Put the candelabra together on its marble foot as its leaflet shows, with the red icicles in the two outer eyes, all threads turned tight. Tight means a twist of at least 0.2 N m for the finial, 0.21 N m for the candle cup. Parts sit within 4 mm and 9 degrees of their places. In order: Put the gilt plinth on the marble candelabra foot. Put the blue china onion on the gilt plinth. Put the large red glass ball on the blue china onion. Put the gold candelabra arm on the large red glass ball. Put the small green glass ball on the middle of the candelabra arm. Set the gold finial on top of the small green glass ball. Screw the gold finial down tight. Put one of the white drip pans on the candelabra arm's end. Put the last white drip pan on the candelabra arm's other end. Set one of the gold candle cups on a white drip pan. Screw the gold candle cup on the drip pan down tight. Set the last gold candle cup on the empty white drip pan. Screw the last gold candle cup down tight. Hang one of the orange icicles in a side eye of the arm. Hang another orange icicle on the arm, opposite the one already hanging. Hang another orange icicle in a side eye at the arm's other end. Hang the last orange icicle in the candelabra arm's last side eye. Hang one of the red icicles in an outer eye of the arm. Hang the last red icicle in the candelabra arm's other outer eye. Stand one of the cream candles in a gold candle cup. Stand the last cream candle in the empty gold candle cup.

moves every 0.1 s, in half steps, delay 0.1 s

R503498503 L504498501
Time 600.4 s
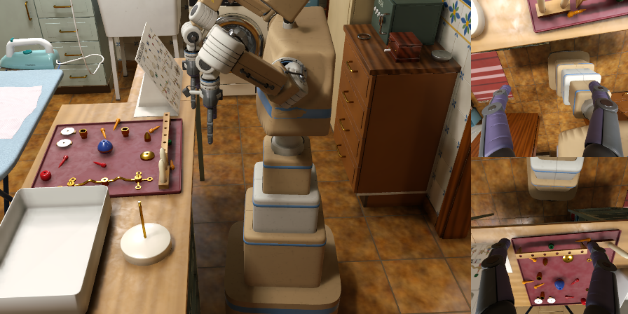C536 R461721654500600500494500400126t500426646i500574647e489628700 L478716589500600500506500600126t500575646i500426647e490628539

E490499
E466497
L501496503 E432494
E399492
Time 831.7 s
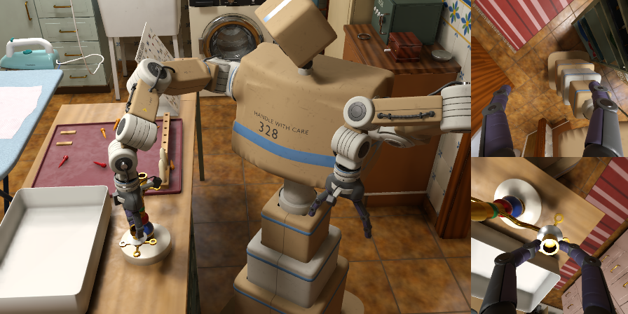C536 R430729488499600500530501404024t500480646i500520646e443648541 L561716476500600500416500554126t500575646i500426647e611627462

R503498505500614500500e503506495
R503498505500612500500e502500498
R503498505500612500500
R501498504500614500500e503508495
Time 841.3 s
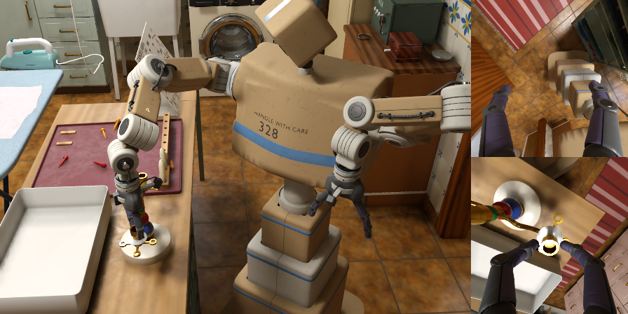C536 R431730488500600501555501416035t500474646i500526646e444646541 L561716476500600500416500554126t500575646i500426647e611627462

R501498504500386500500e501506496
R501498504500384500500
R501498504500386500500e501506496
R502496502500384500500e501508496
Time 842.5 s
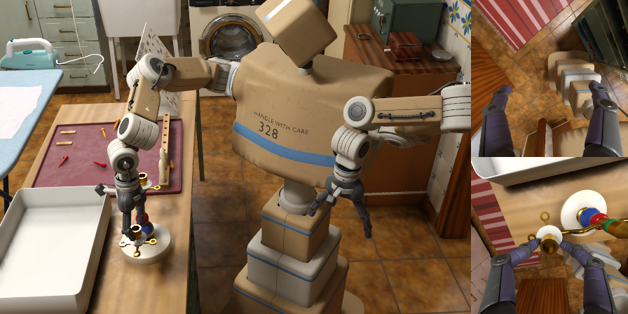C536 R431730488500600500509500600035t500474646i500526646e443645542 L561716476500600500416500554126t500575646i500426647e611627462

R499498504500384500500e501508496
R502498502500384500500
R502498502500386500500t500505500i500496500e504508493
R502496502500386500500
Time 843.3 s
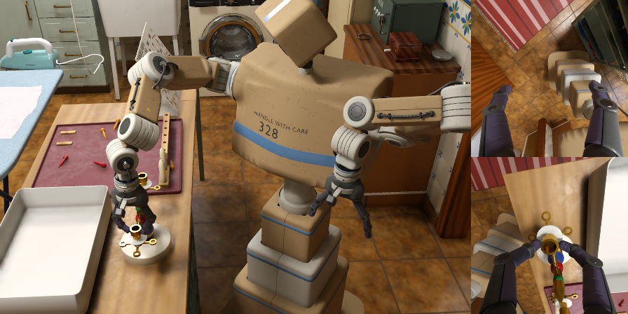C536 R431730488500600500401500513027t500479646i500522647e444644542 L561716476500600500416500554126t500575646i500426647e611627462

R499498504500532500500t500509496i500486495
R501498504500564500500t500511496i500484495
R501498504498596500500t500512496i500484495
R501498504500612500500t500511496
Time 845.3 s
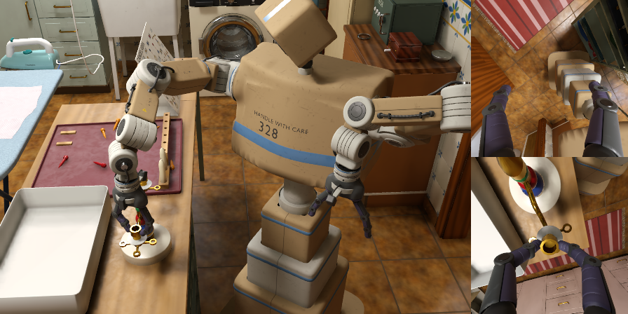C536 R430730488499600500585501447024t500480646i500520646e442649541 L561716476500600500416500554126t500575646i500426647e611627462

R503496505500614500500e505502497
R503498505500612500500e505502495
R503498505500614500500e505500497
R503498505500612500500
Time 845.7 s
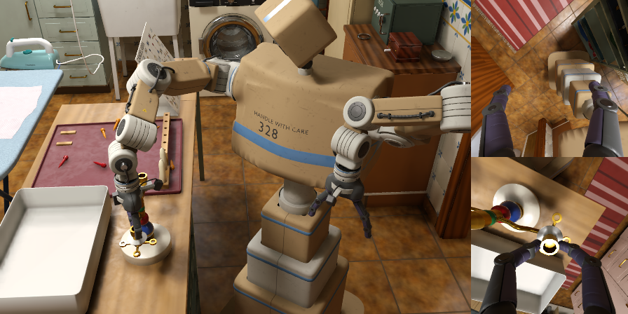C536 R430730488500600501529501404024t500480646i500520646e443649540 L561715476500600500416500554126t500575646i500426647e611627462

R503498505500614500500e503506497
R503498505500614500500e502502498
R501496504500614500500
R502498502498616500500
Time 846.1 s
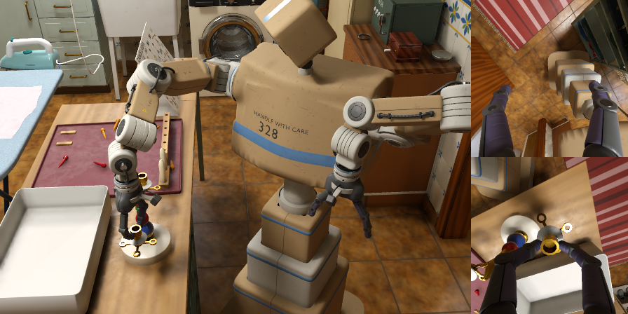C536 R431730488500600501443501418024t500480646i500521646e442650540 L561716476500600500416500554126t500575646i500426647e611627462

R502498502498606500500t500508498i500488496e499516494
R501498504500568500500t500503499i500496499
Rt500499500i500501500
Rt500497500i500504500
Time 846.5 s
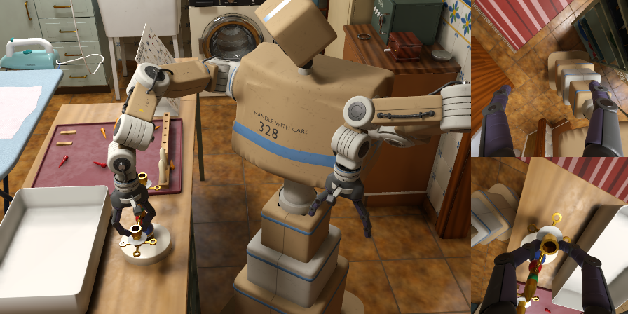C536 R431730488501600500406501466025t500479646i500521646e442652540 L561716476500600500416500554126t500575646i500426647e611627462

Rt500496500i500504500
hold
hold
Rt500499500
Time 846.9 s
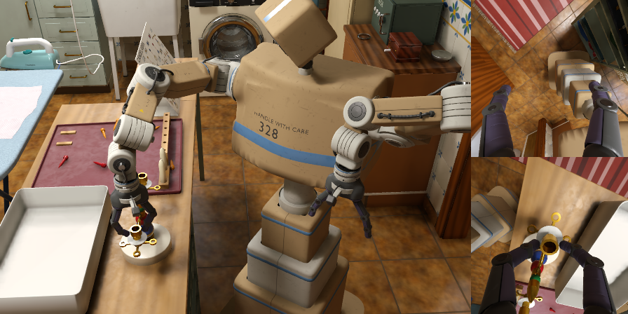C536 R431730488500600500406501466034t500474646i500525646e442652540 L561716476500600500416500554126t500575646i500426647e611627462

Rt500499500
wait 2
R502496502500458500500
R502496502500414500500
R503496505500394500500e507480504
R503498505498394500500
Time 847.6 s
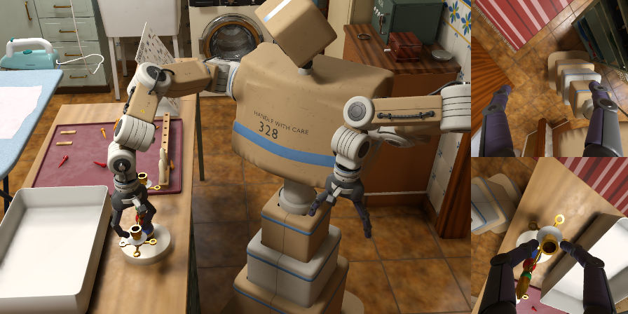C536 R431730488500600501426501432035t500474646i500525646e443649540 L561716476500600500416500554126t500575646i500426647e611627462

R501498504500394500500
R501498504500392500500
R502496502500392500500e507496495
R502498502500394500500
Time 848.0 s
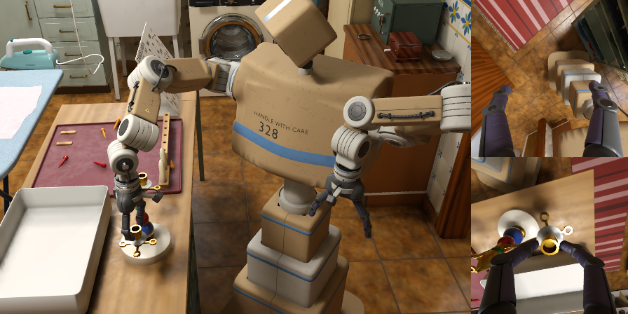C536 R431730488500600501486501401035t500474646i500525646e443646541 L561716476500600500416500554126t500575646i500426647e611627462

R502498502500392498500e505504495
R501498504500392500500e503506495
R501498504500392500500e501508496
R502496502500392500500
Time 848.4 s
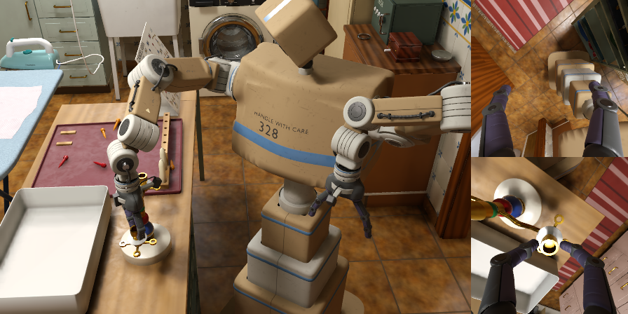C536 R431730488500600501566501425035t500474646i500525646e443646541 L561716476500600500416500554126t500575646i500426647e611627462

R502498502500392500500e503506497
R503498505500392500500
R501498504500392500500e501506496
R501496504500390500500e501506496
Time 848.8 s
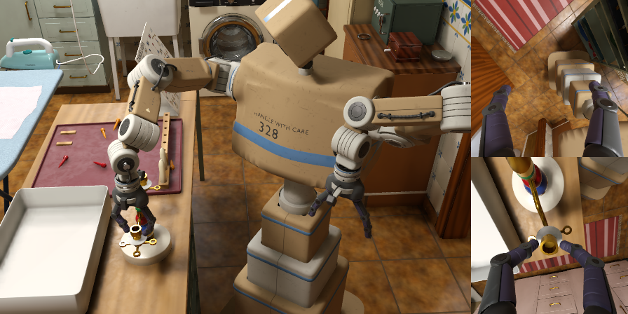C536 R431730488499600500600501494035t500474646i500525646e443645541 L561716476500600500416500554126t500575646i500426647e611627462

R501498504500392500500e501506496
R501498504500392500500e501508496
R501496504500392500500
R501498504500392500500e503504497
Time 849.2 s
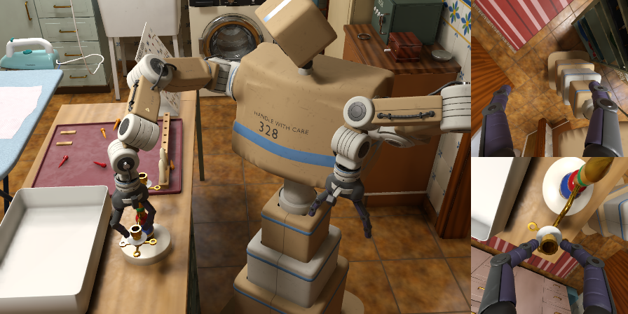C536 R431730488500600500575500566035t500474646i500525646e443646542 L561716476500600500416500554126t500575646i500426647e611627462

R502498502500392500500
R502498502500390500500e503506495
R501496504500390500500e501506496
R501498504500394500500
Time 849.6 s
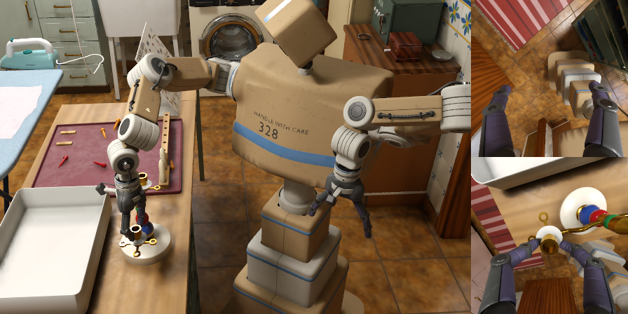C536 R431730488500600500516500599035t500474646i500525646e443645541 L561715476500600500416500554126t500575646i500426647e611627462

R499498504500392500500e503506497
R502498502498390500500
R501498504500392500500e501508494
R501496504500394500500t500505500i500495500
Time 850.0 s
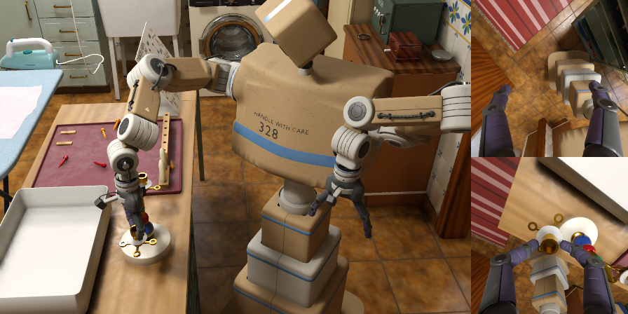C536 R431730488500600500442500582035t500474646i500525646e443645542 L561716476500600500416500554126t500575646i500426647e611627462

R502498502500394500500
R502498502500400500500t500505500
R501498504500434500500t500505500i500499500
R501498504t500503499i500496499
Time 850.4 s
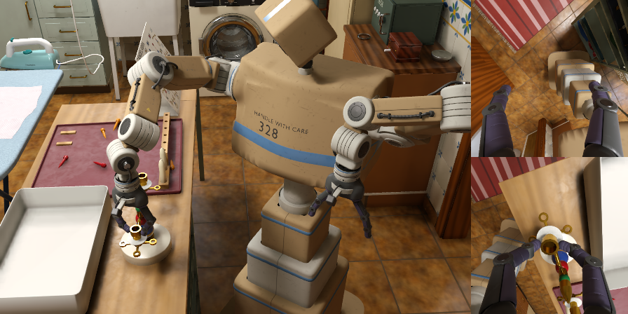C536 R431730488500600500402500520028t500478646i500522647e444643542 L561716476500600500416500554126t500575646i500426647e611627462

R499498504500510500500t500506498i500489497
R500498502500532500500t500509496i500483494
R502498502498566500500t500510496i500483494
R502496502498596500500t500512496i500483494
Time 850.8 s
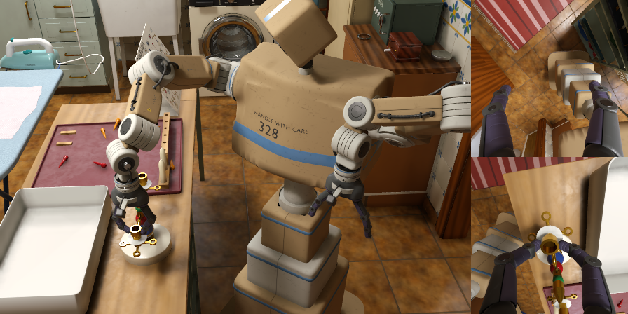C536 R431730488500600500402500519024t500479646i500521646e444644541 L561716476500600500416500554126t500575646i500426647e611627462

R501496504500610500500t500511496
R501496504500612500500
R501498504500612500500
R501496504500614500500e502516490
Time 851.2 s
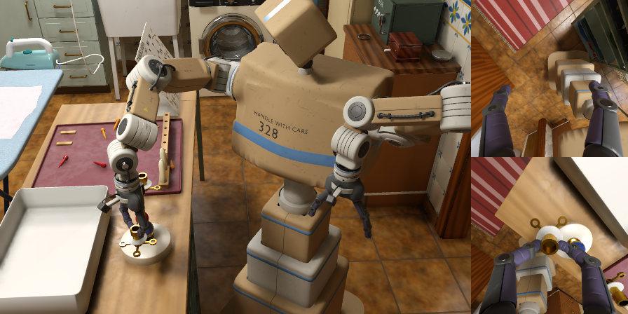C536 R431730488500600499448501585024t500480646i500520646e442648542 L561716476500600500416500554126t500575646i500426647e611627462

R501496504500614500500e506508491
R501498504500612500500e508502492
R501496504500614500500
R501496504500612500500e506504493
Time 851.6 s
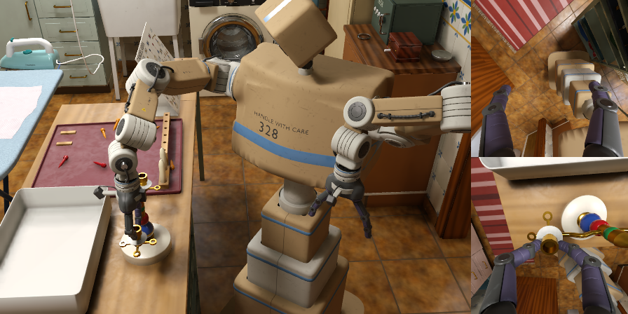C536 R431730488500600500527500596024t500480646i500520646e442649541 L561716476500600500416500554126t500575646i500426647e611627462

R501498504500614500500e508500494
R503496505500612500500
R503496505500612500500e508502492
R501498504500614500500
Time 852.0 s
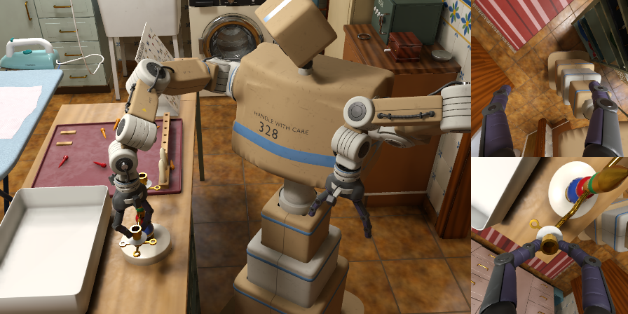C536 R431730488500600500588501547024t500479646i500520646e442649541 L561716476500600500416500554126t500575646i500426647e611627462

R503496505500614500500e508502492
R503496505500616500500e508500494
R503498505500612500500e510498492
R501498504500614500500
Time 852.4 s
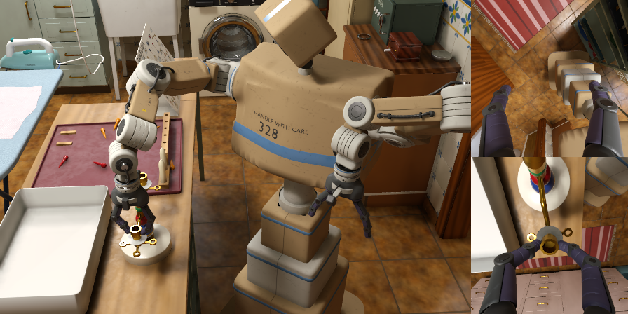C536 R431730488499600500594501467024t500479646i500520646e442649541 L561716476500600500416500554126t500575646i500426647e611627462

R503496505500612500500e506506493
R503496505500616500500e507498495
R503498505500614500500
R503496505500612500500e503510495
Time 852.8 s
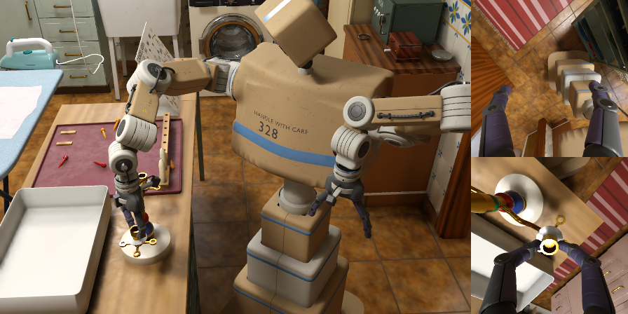C536 R431730488500600501541501409024t500480646i500520646e443649540 L561716476500600500416500554126t500575646i500426647e611627462

R503496505500612500500e505502497
R503498505500614500500e505500497
R503496505500614500500e502502498
R503496503500614500500
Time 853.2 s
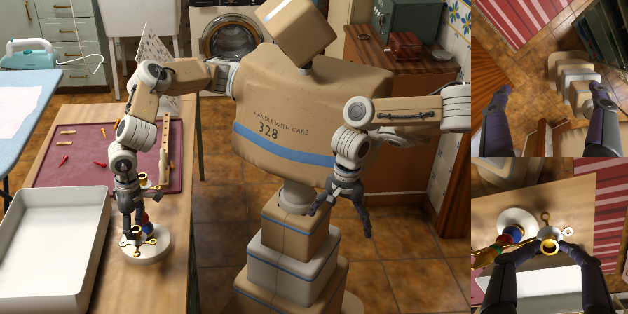C536 R431730488500600501472501404024t500480646i500520646e443649540 L561716476500600500416500554126t500575646i500426647e611627462

R502498502500616500500
R503498503498606500500t500509497i500488496
R503496505498568500500t500503499i500496499e498506498
R501496504500526500500t500499500i500501500
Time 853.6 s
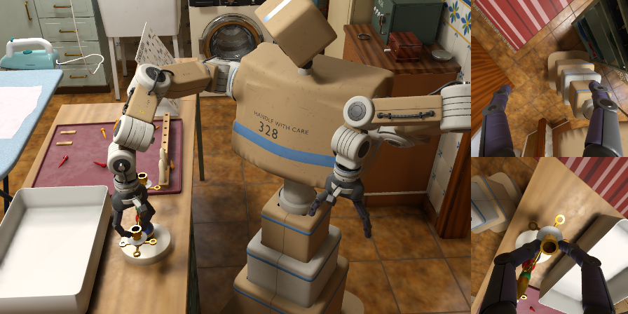C536 R431730488501600500408501460024t500480646i500520646e441652540 L561716476500600500416500554126t500575646i500426647e611627462

R502496502t500497500i500503500
Rt500496500i500504500
hold
hold
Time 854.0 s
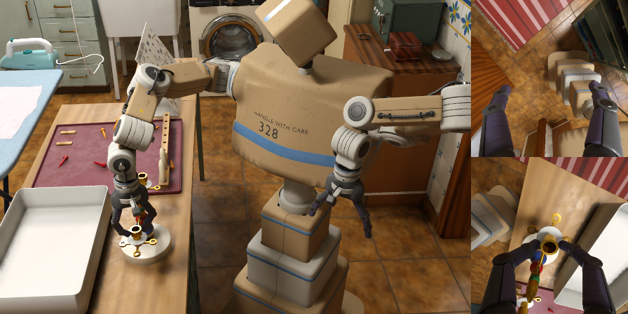C536 R431730488501600500407501464030t500477646i500523647e442652540 L561716476500600500416500554126t500575646i500426647e611627462

Rt500499500
Rt500499500i500501500
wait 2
R501498504500454500500
R501500504500408500500
R503498505500388500500e510478502
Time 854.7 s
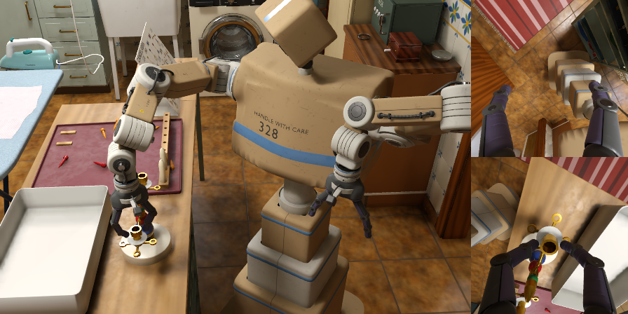C536 R431730488501600501416501445035t500474646i500526647e442651540 L561716476500600500416500554126t500575646i500426647e611627462

R503498505498386500500
R501498504500388500500
R501498504500384500500e507496497
R501496504500384500500
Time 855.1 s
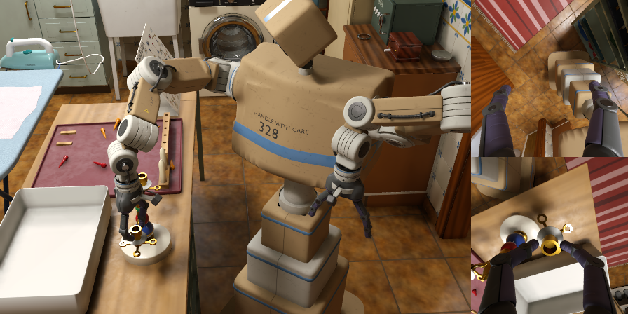C536 R431730488500600501473501404035t500474646i500526647e443647541 L561716476500600500416500554126t500575646i500426647e611627462

R501498504500384500500e503502497
R502498502500386500500e501508496
R502498502500386500500
R501498504500384500500e503504495
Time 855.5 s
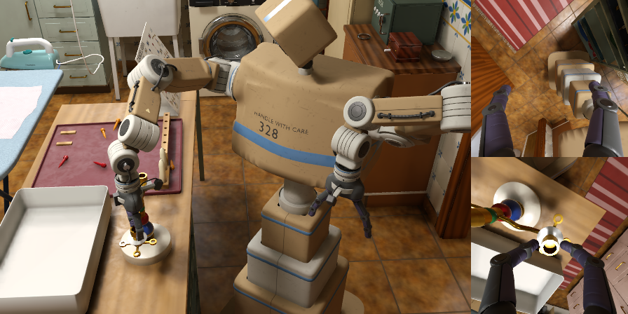C536 R431730488499600500552501415035t500474646i500526647e443646541 L561715476500600500416500554126t500575646i500426647e611627462

R501496504500386500500
R501498504500386500500e501508496
R502498502500386500500t500505500i500495500
R501498504500386500500e501508494
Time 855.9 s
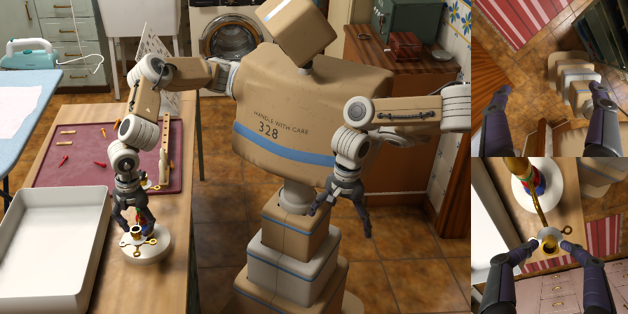C536 R431730488499600500600501490035t500474646i500526647e443646542 L561716476500600500416500554126t500575646i500426647e611627462

R501496504500392500500t500505500i500495500
R501498504500430500500t500501500i500495500
R503498503500472500500i500498500
Rt500511496i500485494
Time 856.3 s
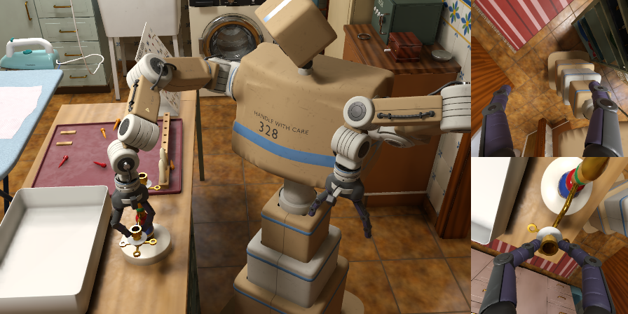C536 R431730488499600500587500550027t500478646i500521647e443645542 L561716476500600500416500554126t500575646i500426647e611627462

Rt500522491i500472486
Rt500529486i500462478
Ri500463480
R501496504i500463480
hold
R501496504500518500500
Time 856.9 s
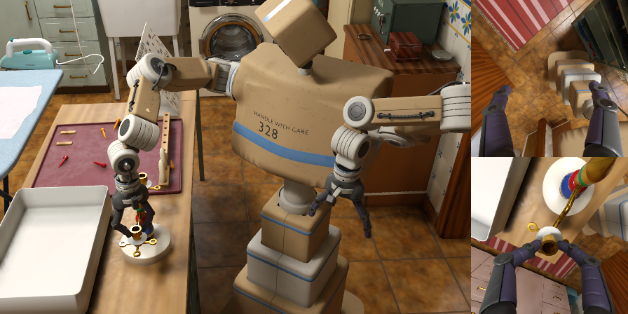C536 R431731488500600500587500550022t500480645i500519646e443645542 L561716476500600500416500554126t500575646i500426647e611627462

R501496504500548500500
R502496502500572500500
R502496502500582500500
R501496504500584500500
